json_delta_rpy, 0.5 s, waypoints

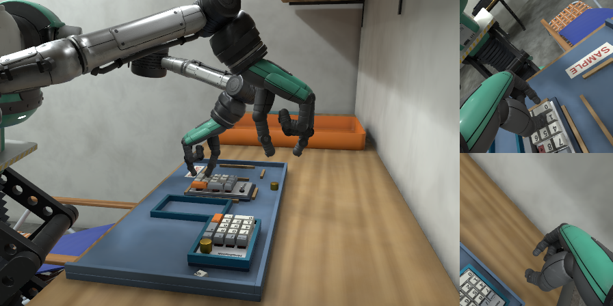R 606 -249 195, 0 0 -100, 100 0 0, 14, tips 15 26 124, 15 67 125, 6 43 75, -10 41 66, -22 39 60. L 470 72 56, 0 0 -100, 97 -23 0, 9, tips 15 -31 123, 16 -65 125, 6 -45 63, -10 -43 56, -22 -42 51. Base. Camera 498 -825 347, 4 96 -27, 100 -5 -1

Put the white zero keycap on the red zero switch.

{"right": {"position": {"x": 0.0, "y": 0.1, "z": -0.3}, "thumb": {"thumb_x": -0.2, "thumb_y": -0.2, "thumb_z": 0.0}, "index": {"index_x": -0.6, "index_y": 0.6, "index_z": 0.3}, "middle": {"middle_x": -0.1, "middle_y": -0.2, "middle_z": -0.8}, "ring": {"ring_x": -0.1, "ring_y": 0.3, "ring_z": 0.1}, "little": {"little_x": 0.2, "little_y": 0.0, "little_z": 0.1}}, "left": {"position": {"x": 3.8, "y": -1.6, "z": 8.1}, "rotation": {"roll": -1.3, "pitch": -2.7, "yaw": 0.0}, "grip": 0.19, "thumb": {"thumb_x": -0.5, "thumb_y": 8.5, "thumb_z": 1.1}, "index": {"index_x": -0.5, "index_y": -2.2, "index_z": 0.0}, "middle": {"middle_x": 0.0, "middle_y": 1.0, "middle_z": 9.1}, "ring": {"ring_x": 0.1, "ring_y": 1.5, "ring_z": 8.0}, "little": {"little_x": 1.4, "little_y": 4.1, "little_z": 6.0}}}
